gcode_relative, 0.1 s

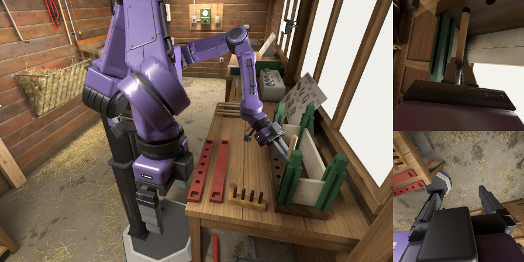R 367 -459 328, 0 0 -100, 0 -100 0, 94. L 601 -52 178, 70 -43 -57, 53 85 1, 17. Base. Camera 505 -679 638, -30 80 -53, 94 34 -2

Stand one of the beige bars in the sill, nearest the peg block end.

T2 G91 G1 X1.1 Y0.9 Z-1.0 A0.0 B0.0 C0.0 S0.0
